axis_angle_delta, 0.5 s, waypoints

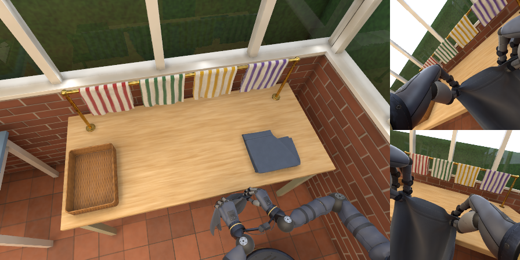R 568 63 141, 53 38 -76, 85 -23 47, 0, tips 15 37 125, 22 51 126, 9 53 128, -13 47 122, -28 49 109. L 576 199 182, 50 5 -86, -86 16 -49, 0, tips 15 -38 124, 21 -50 125, 9 -53 127, -13 -47 122, -28 -49 109. Base. Camera 454 446 1273, 44 -24 -87, -43 -90 3

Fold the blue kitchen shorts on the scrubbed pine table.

right position: 0.0 0.0 0.0; thumb: 0.5 3.7 -1.9; index: -0.4 -2.3 -1.2; middle: -0.5 -1.4 -0.8; ring: 0.0 0.1 0.0; little: 0.0 0.1 0.0
left position: 0.0 0.0 0.1; thumb: 0.5 -3.4 -1.8; index: -0.3 2.2 -1.1; middle: -0.4 1.4 -0.8; little: 0.0 0.0 0.0
base: 0.0 0.0 0.0
